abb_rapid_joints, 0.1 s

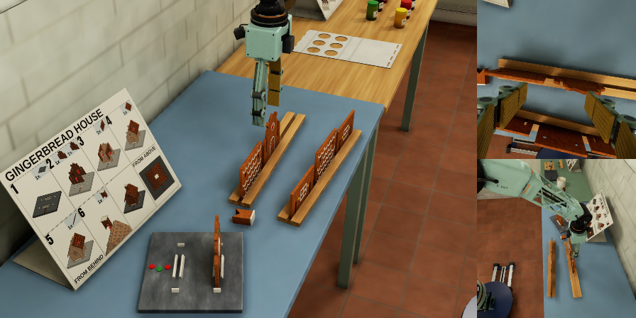R joints -13 42 90 1 47 10, 858 199 194, 1 2 -100, 4 -100 -2, 102. Torso joints 155. Base. Camera 367 1457 993, 34 -74 -58, -91 -41 -1
MoveAbsJ [-13.2,42.2,90.0,1.1,47.3,10.1], vmax, fine, tool0;
g_MoveTo 102.3;
Set_torso [155.0];
Set_base [0.0,0.0,0.0];

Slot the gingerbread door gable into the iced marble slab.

MoveAbsJ [-10.5,42.4,90.8,0.0,46.6,9.0], vmax, fine, tool0;
Set_base [0.1,0.0,0.0];
